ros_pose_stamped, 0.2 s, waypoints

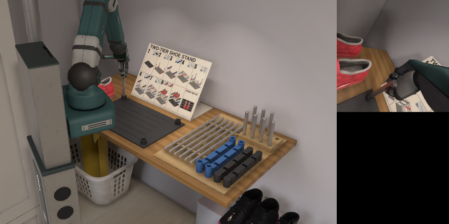R 393 452 148, 3 6 -100, 62 78 6, 5, tips 15 35 124, 25 58 125, 6 54 125. Base. Camera -290 -1240 929, 43 76 -48, 88 -48 2
pose: {position: {x: 0.3930, y: 0.4525, z: 0.1482}, orientation: {x: 0.330, y: 0.943, z: 0.032, w: 0.006}}
gripper: {position: 0.0055}
thumb: {thumb_x: 0.0153, thumb_y: 0.0352, thumb_z: 0.1238}
index: {index_x: 0.0246, index_y: 0.0577, index_z: 0.1254}
middle: {middle_x: 0.0064, middle_y: 0.0537, middle_z: 0.1246}
base: {forward: 0.0000, left: 0.0000, turn_left: 0.000}

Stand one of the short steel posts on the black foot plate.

pose: {position: {x: 0.3928, y: 0.4532, z: 0.1387}, orientation: {x: 0.331, y: 0.943, z: 0.032, w: 0.007}}
gripper: {position: 0.0000}
thumb: {thumb_x: 0.0181, thumb_y: 0.0540, thumb_z: 0.1169}
index: {index_x: 0.0211, index_y: 0.0435, index_z: 0.1193}
middle: {middle_x: 0.0057, middle_y: 0.0483, middle_z: 0.1217}
base: {forward: 0.0002, left: 0.0000, turn_left: 0.000}
